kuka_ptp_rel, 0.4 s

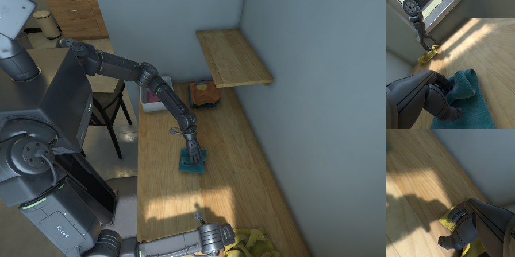R joints 22 36 -17 76 44 -66 -12, 540 -349 55, -20 -5 -98, 94 27 -20, 40, tips 13 13 105, 17 66 105, 3 66 105, -11 66 102, -23 68 92. L joints 52 26 -86 78 80 -38 -35, 482 10 32, -1 0 -100, -21 98 0, 43, tips 13 -13 105, 18 -68 105, 3 -68 105, -10 -66 102, -23 -68 92. Torso joints 811. Base. Camera 417 -461 864, 9 62 -78, 99 -13 2

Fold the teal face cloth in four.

R: GRIP(40.2)
L: PTP_REL {A1 -0.30, A2 -0.04, A3 0.33, A4 -0.85, A5 1.65, A6 -0.29, A7 -2.82}
L: GRIP(40.2)
L: SET_index({index_x 0.0, index_y 2.3, index_z 0.4})
L: SET_middle({middle_x 0.5, middle_y 2.1, middle_z 0.2})
